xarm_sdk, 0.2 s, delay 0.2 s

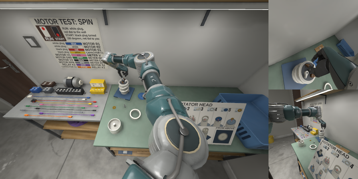R 556 -555 201, 0 0 -100, -50 -87 0, 10, tips 15 29 124, 15 65 125, 6 43 74, -10 40 66, -22 39 60. Base. Head -55 45. Camera 101 -72 691, 40 -58 -71, -82 -57 0
arm.set_servo_cartesian([556.1, -554.6, 201.3, 179.8, 0.1, -30.1])
arm.set_gripper_position(88)
arm.move_thumb(15.1, 29.2, 124.2)
arm.move_index(15.4, 65.0, 125.5)
arm.move_middle(6.3, 43.3, 74.4)
arm.move_ring(-9.6, 39.9, 66.2)
arm.move_little(-21.5, 39.3, 60.0)
base.move(0.0, 0.0, 0.0)
head.move(-55.0, 45.1)

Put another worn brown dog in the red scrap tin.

arm.set_servo_cartesian([555.9, -555.2, 193.7, 179.8, 0.2, -34.0])
arm.move_thumb(15.0, 29.9, 124.6)
arm.move_index(15.4, 64.7, 125.5)
arm.move_middle(6.1, 43.3, 73.7)
arm.move_ring(-9.5, 39.9, 66.1)
arm.move_little(-21.2, 39.4, 59.6)
base.move(0.1, 0.0, 0.0)
